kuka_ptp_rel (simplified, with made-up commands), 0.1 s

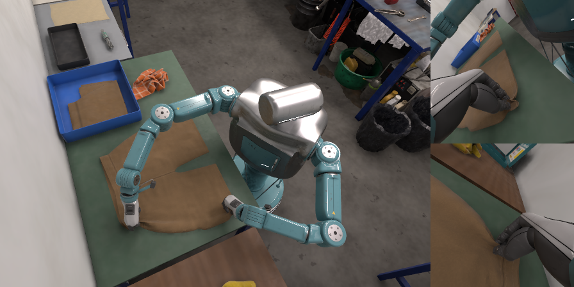R joints 111 34 -104 55 112 -48 -20, 734 -243 836, 0 0 -100, 82 58 0, 0, tips 15 35 124, 21 50 125, 5 50 125. L joints 94 34 -76 106 103 -69 -38, 463 38 837, 1 0 -100, 26 97 0, 0, tips 14 -38 125, 20 -52 126, 3 -53 126. Torso joints 148. Base. Camera 876 126 1977, -48 -25 -84, -57 82 8

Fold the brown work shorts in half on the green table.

R: PTP_REL {A1 0.33, A2 0.29, A3 0.11, A4 0.26, A5 -0.06, A6 -0.34, A7 0.06}
R: GRIP(0.0)
L: PTP_REL {A1 0.59, A2 -0.25, A3 0.41, A4 0.09, A5 0.36, A6 -0.46, A7 0.61}
